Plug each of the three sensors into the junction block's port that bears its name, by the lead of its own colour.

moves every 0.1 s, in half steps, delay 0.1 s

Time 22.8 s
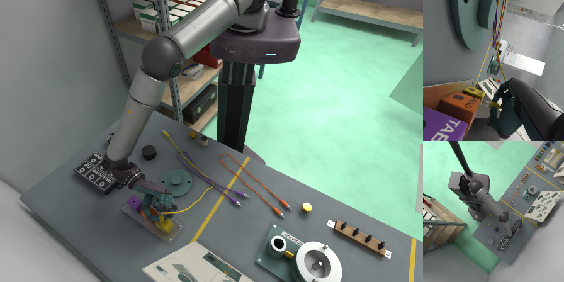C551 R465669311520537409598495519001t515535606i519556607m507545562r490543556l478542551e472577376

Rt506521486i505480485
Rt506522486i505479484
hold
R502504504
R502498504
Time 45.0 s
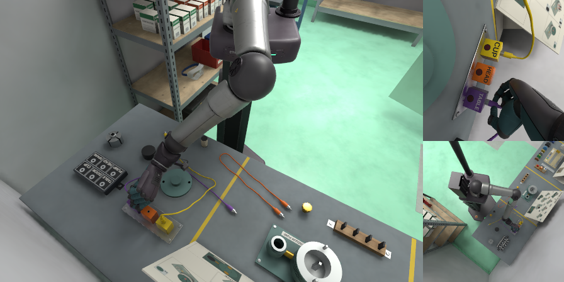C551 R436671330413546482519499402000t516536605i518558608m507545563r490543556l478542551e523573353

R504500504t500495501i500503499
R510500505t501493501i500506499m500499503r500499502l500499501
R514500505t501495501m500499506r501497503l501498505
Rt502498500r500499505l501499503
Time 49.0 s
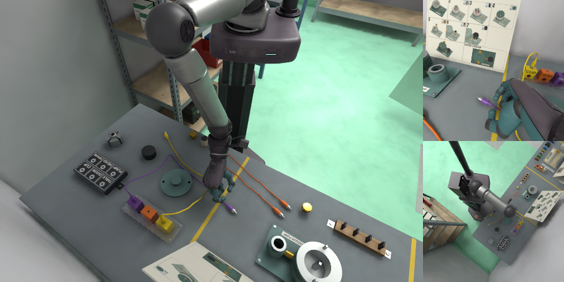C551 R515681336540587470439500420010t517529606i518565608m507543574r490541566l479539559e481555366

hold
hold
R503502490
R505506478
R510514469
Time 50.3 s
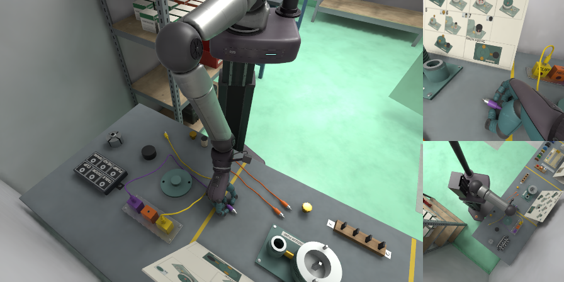C551 R518689329540587470440500420010t517529606i518565608m507543574r490541566l479539559e485563364

hold
Ri499500500
Rt500505500i500495500
hold
hold
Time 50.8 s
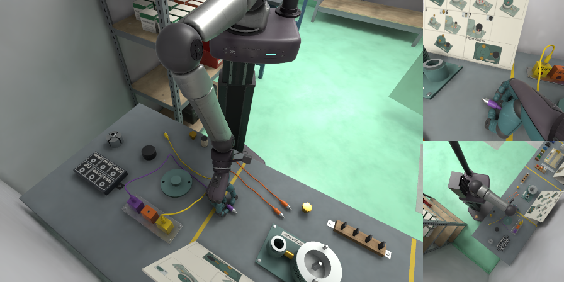C551 R518689329540587470440500420009t518530606i518564607m507543574r490541566l479539559e485563364

Ri500496501
R500502502t499497501i500498501
Rt500506497i501492496m500500499r500500499l500500499
Rt501516491i503484490m500500497r500500497l500500497
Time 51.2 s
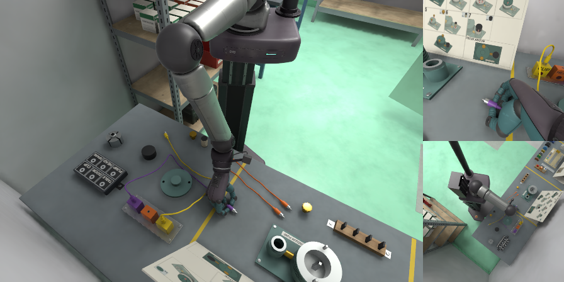C551 R517689329540587470439500420003t518533606i518559608m507543574r490541566l479539559e485563364

Rt503523486i505479485l501500497
Ri504480487m500500497r500500497
Rt503522487i504479486m500500497r500500497l501501498
Rm500500497l501500498
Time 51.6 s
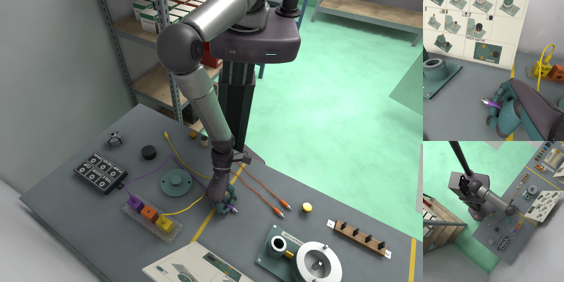C551 R518690329540587470440500420000t518535605i519557607m507543571r490541563l479539557e485563364

Rm500500497r500500497l500500498
Rm500500497l500500498
Rm500500497r500501497l500500498
R498498502
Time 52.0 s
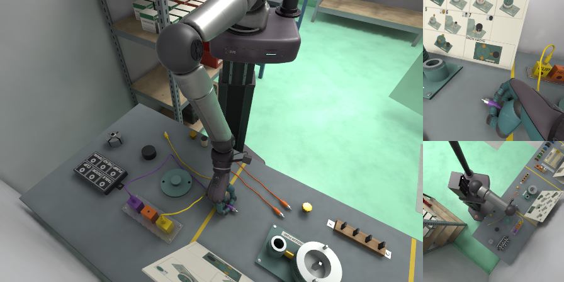C551 R518690329540587470440500420000t518536605i519558607m507543567r490540560l479540554e485563364

R498476502m500500497r500501498l500501498
R494448502
R490412497502498502500t502519488i504481487m500501498r499501498
R486386495504494504500t502515491i504484490m500501498l500501499
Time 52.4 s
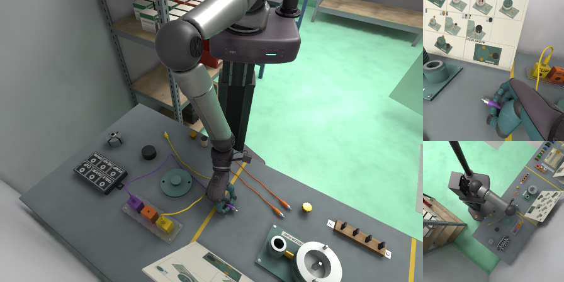C551 R517687329540587470439500420000t518536605i518557607m507543564r490541557l479540552e484560364

R479362491509486513500t501511494i502488493r500501498l500501499
R473346488513480519500t501510495i502489494m500501499r500501499
R467338486516472527500t502513493i503487492
R463338484520468531500t502515491i503485490
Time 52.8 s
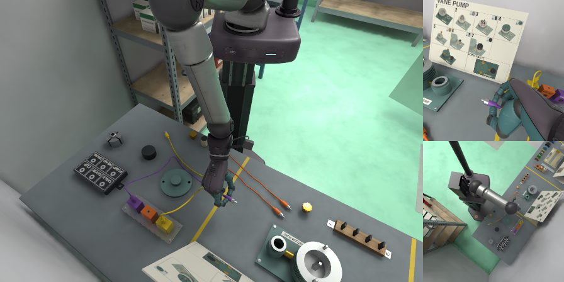C551 R514666327536590476444500417001t518535606i518557607m507545562r490542555l478542551e486536366

R457342485520464537500t502517490i504483489m500500501
R449352487519462541500t502520488i504481487
R436374494517460545500t502517490i503483489
R422402501515458545500t502515492i503485491
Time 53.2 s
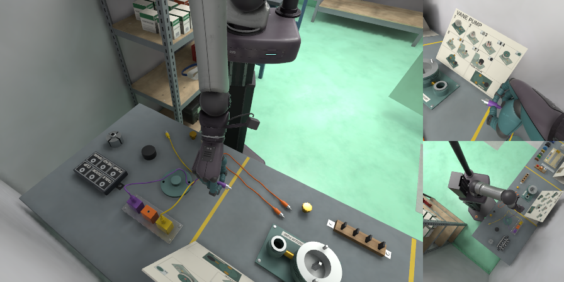C551 R506640325520598491462500408001t517536605i519557607m507545562r490543555l478542551e499505376

R403436510513458547500t502511494i502489493m500500499r500501500
R387462517509458547500t502509495i501490495
R376482524507460549500
R370494530503460548500
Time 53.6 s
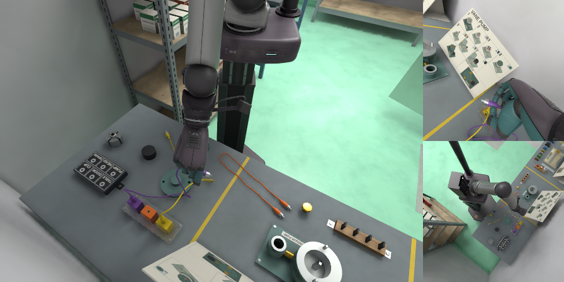C551 R491627326495600501485500401001t517535606i519557607m507545562r490543555l478542551e504494385

R370502532501460550500t502512493i503488493m500500501
R368504534497458550500t501511494i502489494
R366506534495458550500t501510495i502490494
R363506538493458548500
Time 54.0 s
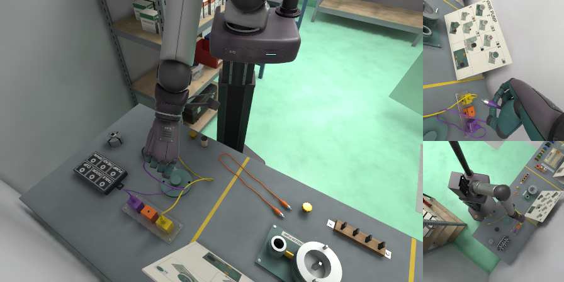C551 R468627330467594497508500400001t518535605i518557607m507545562r490543555l478542551e499495386

R359508539489460547500t501511495i502489494
R355508539485460547500t501510495i502491495
R353514541483458545500
R351520543481458545500
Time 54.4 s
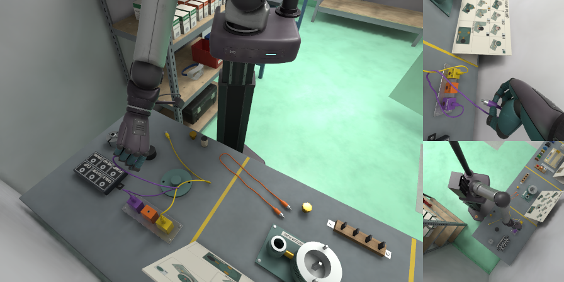C551 R444627335445581482532500405001t518535606i518557607m507545563r490543555l478542551e490502385

R355542545479458543500
R365568548475460541500t502511494i502489494
R389602547476464537500t502510495i502490495
R413628545478470531500
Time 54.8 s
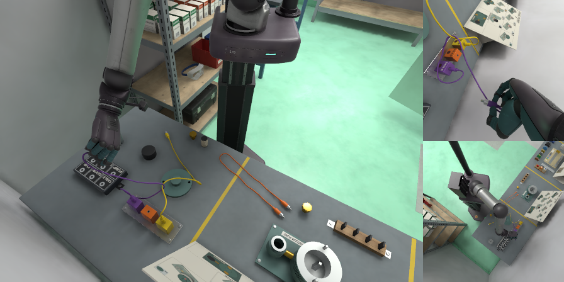C551 R419633341434563459554501416001t518535606i520557608m507545563r490543555l478542551e472517387

R440640538485478521500t502512494i500488493
R460640530489486513500i499489493
R477624521i500488493e462636530
R487606513t503515492i503487492
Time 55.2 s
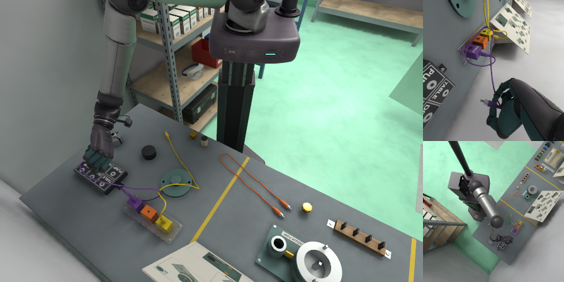C551 R406654347434548443566501425001t518535606i519557607m507545563r490543555l478542551e457546391

R494578508t503517490i503485490
R496554506
R500530502t502512494i502489494m500500499l500501500
Rt502510495i502491495
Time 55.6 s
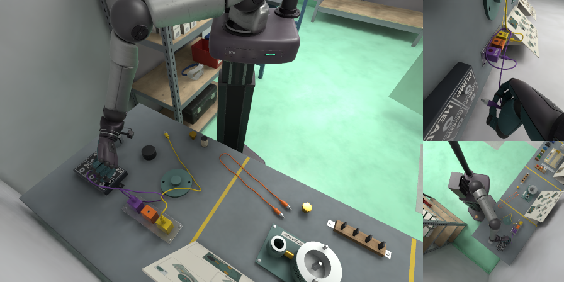C551 R404670348434547442566501425001t518535606i519557607m507545563r490543555l478542551e454562394

hold
hold
hold
hold
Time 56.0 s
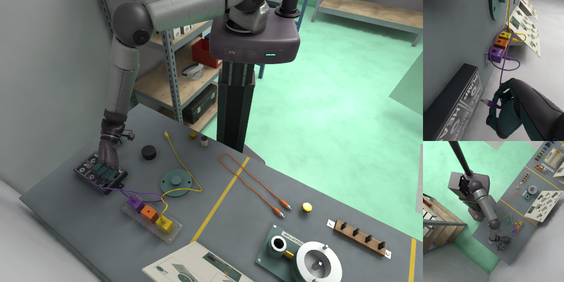C551 R403671348434547442566501425001t518535606i519557607m507545562r490544555l478543550e454564395

hold
R504496502
hold
hold
hold
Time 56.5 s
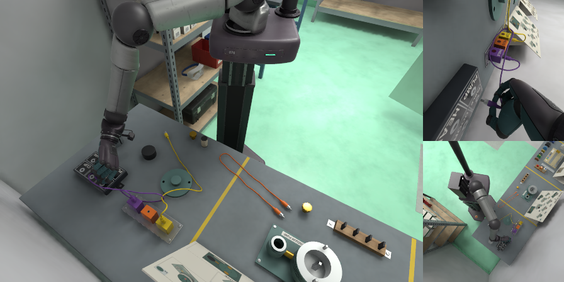C551 R404671348434547442566501425001t518535606i519557607m507545562r490544555l478543550e454564395

hold
R504504502490500505500
R504510502479500509500
R504514504479500509500
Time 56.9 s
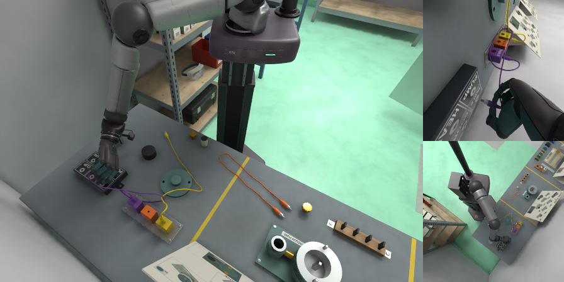C551 R404671348433546441566500425001t518535606i519557607m507545562r490544555l478543550e454564395

R502512504
R502508502
R502508502
R502508504
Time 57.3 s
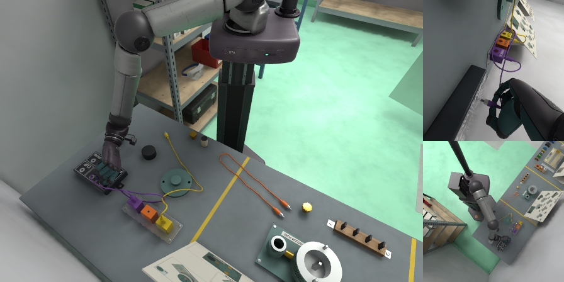C551 R404673348432538438566496425001t518535606i519557607m507545562r490544555l478543550e453571398

R502510504
Rt502511494i501489494m500500501l501499500
Rt502514493i502487493
Rt503516491i503486491
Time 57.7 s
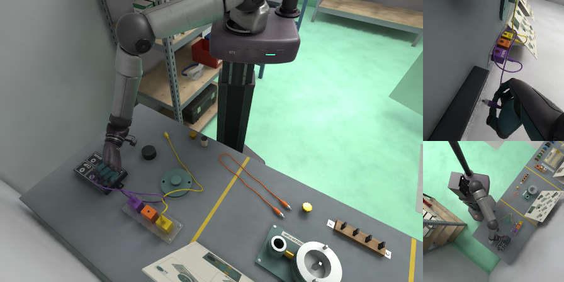C551 R404675348432538437566496425001t518535605i518557607m507545562r490544555l478542550e453572398

Rt504518489i504484489
Rt504520488i504482488
Rt504522486i505480486
R502504502
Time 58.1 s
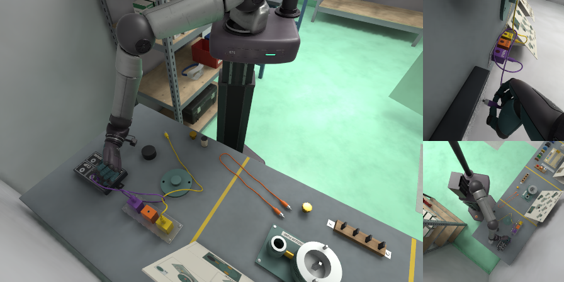C551 R404675349432538437566496425001t518535605i518557607m507545563r490544555l478542550e453572398

R502508502
R502512502
R500514502
R502516504
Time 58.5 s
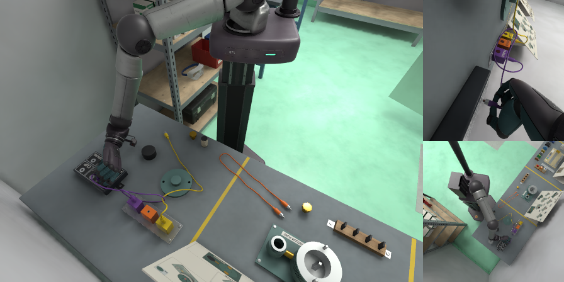C551 R404675348432538437566496425001t518536605i518557607m507545563r490544555l478542550e453573398

R502520504
R502522506
R500520506
R500522508
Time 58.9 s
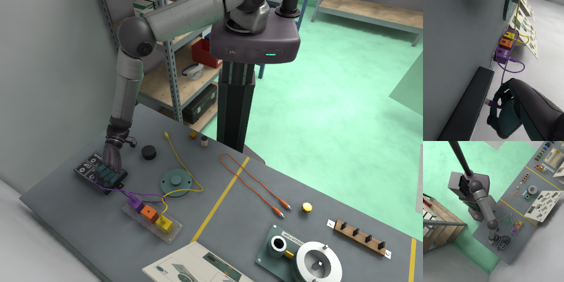C551 R403676348432538437566496425000t517536605i518558607m507545563r490544555l478542550e454574399

R500524508t504520487i505479485
R500528508
R502500502502500500500
hold
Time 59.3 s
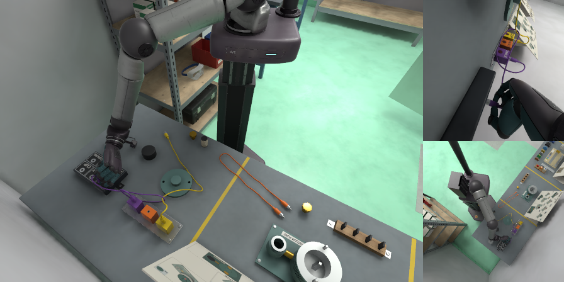C551 R403677348432537437566495425000t515537604i518558607m507545563r490544555l478542550e454576399

hold
hold
hold
hold
R502496504
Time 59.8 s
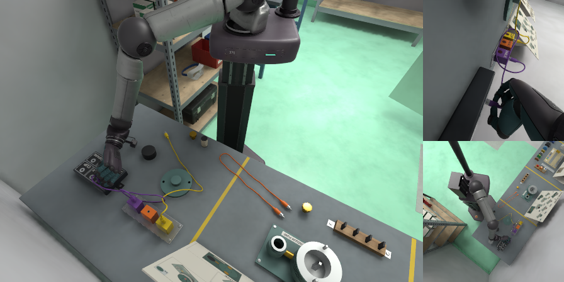C551 R403677348432538437566496425000t516536605i518558607m507545563r490544555l478542550e454574399

R502494504
R502494504
hold
hold
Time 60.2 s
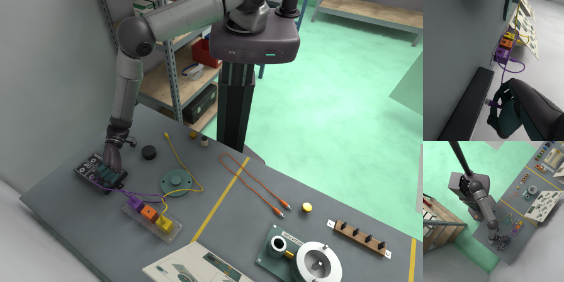C551 R403676348432538437566496425000t517536605i518558607m507545563r490544555l478542550e454574398

R502498504t501511494i502488494
Rt499500500i500499500
R504500506t500498500i500502500
R506500506t501496501i500504499
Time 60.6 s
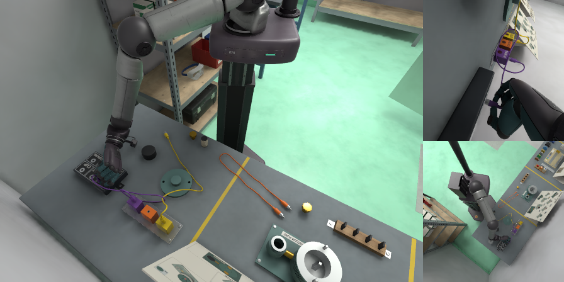C551 R404676349432538437566496425002t516535605i518559608m507545563r490544555l478542550e454574399

R509500509t501493501i500505499m500499503r500499502l500499501
R511498511i499505499m500499507r500497504l500498505
R509498509t500497500i499503500m500498507r500499505l500499504
Rm499499507r500497505l501498504
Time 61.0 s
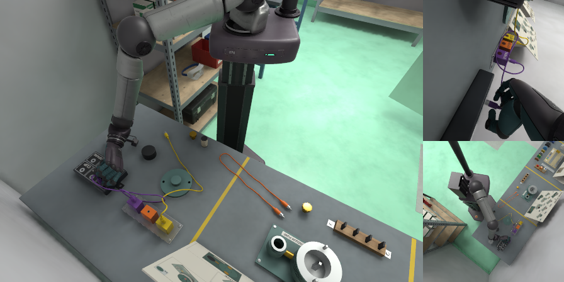C551 R405676350432538437566496425011t517529606i518565607m507544567r490541558l478540553e453574399

Rm499500505r500499506l501499504
R504498502l501499504
hold
Rr500500502
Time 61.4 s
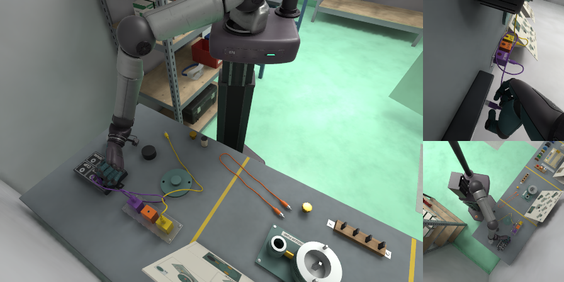C551 R405677350432538437566496425011t517529606i517566607m506543573r490540565l479539558e453574399

R508496504m500500501l500500501
R515494509
R525486518
R531472524
R529454524
